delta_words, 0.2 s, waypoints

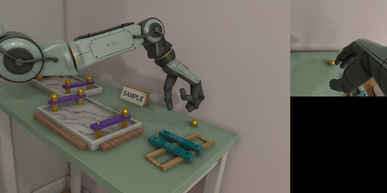R 141 286 746, 2 100 1, 99 -2 11, 44, tips 19 25 149, 30 87 150, 8 87 150, -13 49 80. Camera 1228, 3 33 94, 100 -9 0

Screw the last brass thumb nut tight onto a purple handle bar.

R right 32 down 13 away 10 tipaway 1 ccw 5 tipright 1 open 1t500500500i500501500m499501500r500500500
